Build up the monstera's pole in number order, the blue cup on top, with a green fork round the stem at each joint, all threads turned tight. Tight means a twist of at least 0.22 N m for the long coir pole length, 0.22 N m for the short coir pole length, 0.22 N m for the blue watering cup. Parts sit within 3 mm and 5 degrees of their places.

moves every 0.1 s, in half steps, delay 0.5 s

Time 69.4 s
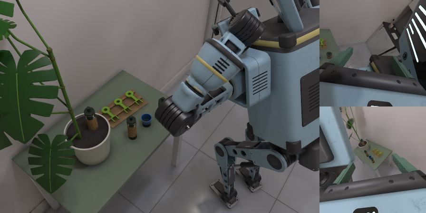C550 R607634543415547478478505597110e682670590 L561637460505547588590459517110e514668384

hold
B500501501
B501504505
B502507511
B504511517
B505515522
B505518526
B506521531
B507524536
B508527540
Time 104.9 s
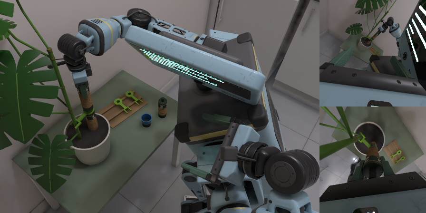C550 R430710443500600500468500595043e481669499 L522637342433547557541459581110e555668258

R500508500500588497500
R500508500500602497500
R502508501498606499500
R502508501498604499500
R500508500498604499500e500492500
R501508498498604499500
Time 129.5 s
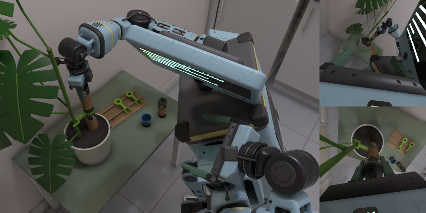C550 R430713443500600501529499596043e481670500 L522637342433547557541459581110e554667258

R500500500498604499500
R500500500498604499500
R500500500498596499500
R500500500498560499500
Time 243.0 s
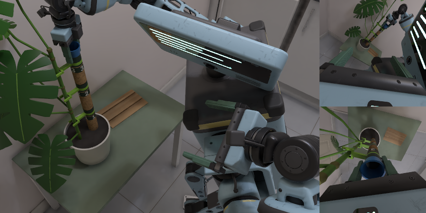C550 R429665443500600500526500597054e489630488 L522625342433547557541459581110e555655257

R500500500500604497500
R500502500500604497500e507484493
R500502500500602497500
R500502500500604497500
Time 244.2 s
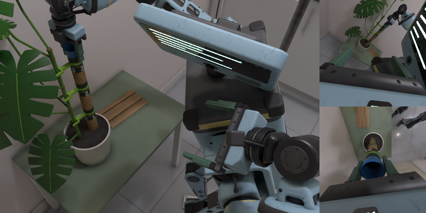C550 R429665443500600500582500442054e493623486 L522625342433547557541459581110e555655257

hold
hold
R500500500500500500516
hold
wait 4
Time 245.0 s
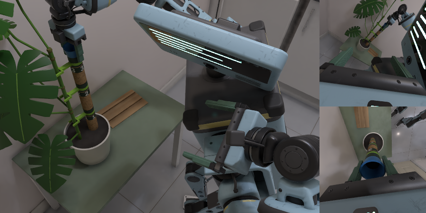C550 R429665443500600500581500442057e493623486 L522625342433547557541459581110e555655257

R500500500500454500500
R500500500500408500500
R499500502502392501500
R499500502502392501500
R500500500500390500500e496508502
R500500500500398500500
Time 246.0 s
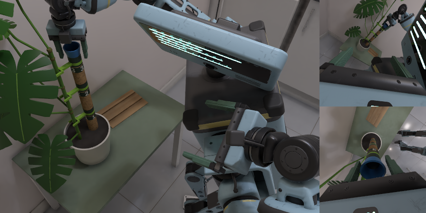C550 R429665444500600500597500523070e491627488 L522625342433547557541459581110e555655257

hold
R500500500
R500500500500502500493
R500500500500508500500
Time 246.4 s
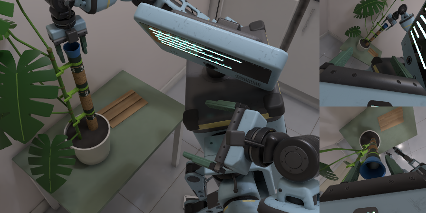C550 R429665444500600500581500559070e490627488 L522625342433547557541459581110e555655257

R500500500500548500500
R500500500500590500500
R501502498500608500500
R501502498500610497500
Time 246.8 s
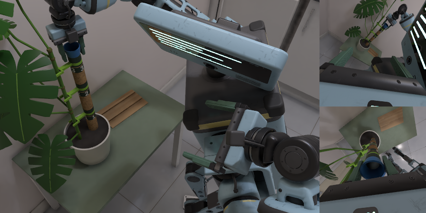C550 R429665444500600500581500559055e490628488 L522625342433547557541459581110e555655257

R500502500500612497500
R499500502500604500500
R500500500500566500500
R500500500500526500500
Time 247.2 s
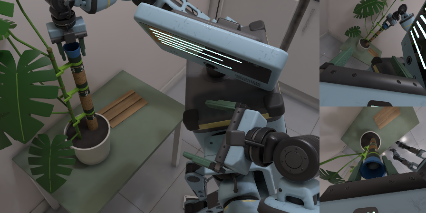C550 R429665444500600500598500519056e491626488 L522625342433547557541459581110e555655257

hold
hold
R500500500500502500516
hold
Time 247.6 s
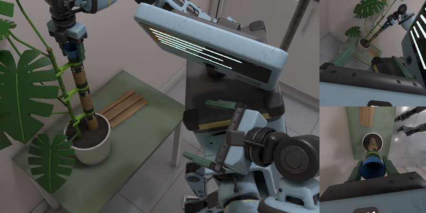C550 R429665444500600500585500447056e493623487 L522625342433547557541459581110e555655257

hold
hold
hold
hold
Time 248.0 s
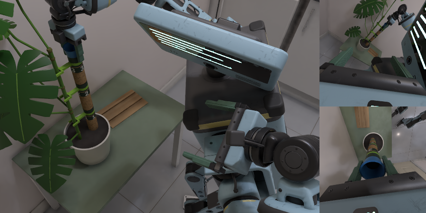C550 R429665444500600500582500442054e493623487 L522625342433547557541459581110e555655257

R513498519
R528494540
R544490563
R556492577501496498500e549486576
R565494578507488497500
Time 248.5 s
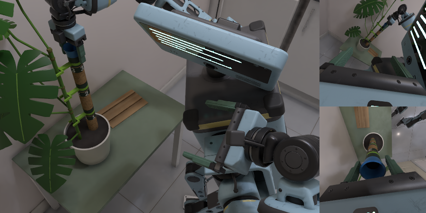C550 R429665444500600500581500442070e493623487 L522625342433547557541459581110e555655257

R570496574512480496500
R568500566516472494500
R563502557517470493500
R557504548517470493500
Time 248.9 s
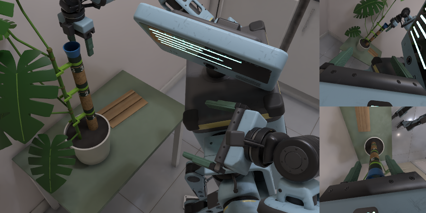C550 R438664456500600501582501443070e500621500 L522625342433547558541459581110e555655257

R553504543519470494500
R551504539519470494500
R550504536516470494500
R547504534516470494500
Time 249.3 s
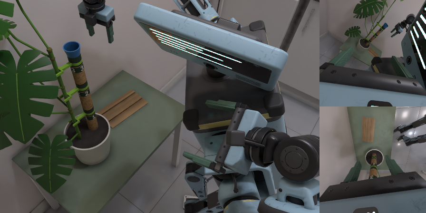C550 R453663470502599511591503460070e511621513 L522625342433547558541459581110e555655257

R541504529516472494500
R531502522512480496500
R520502514507488497500
R510500507504494498500
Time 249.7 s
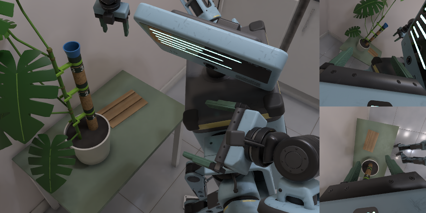C550 R465664479502597525598503482070e518621520 L522625342433547558541459581110e555655257

hold
hold
hold
hold
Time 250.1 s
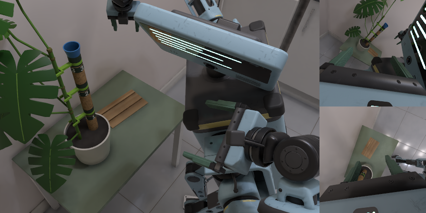C550 R472665484500594533600501498070e522623524 L522625342433547557541459581110e555655257

hold
hold
hold
hold
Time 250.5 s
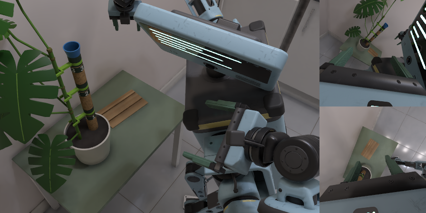C550 R472665484500594534600500499070e522623524 L522625342433547557541459581110e555655257

hold
hold
hold
hold
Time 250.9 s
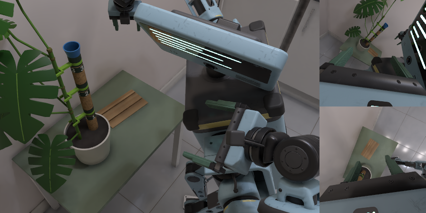C550 R472665484500594534600500499070e522623524 L522625342433547557541459581110e555655257

hold
hold
hold
hold
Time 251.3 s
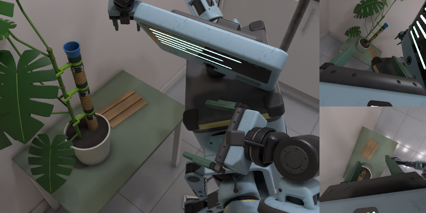C550 R472665484500594534600500499070e522623524 L522625342433547557541459581110e555655257

done
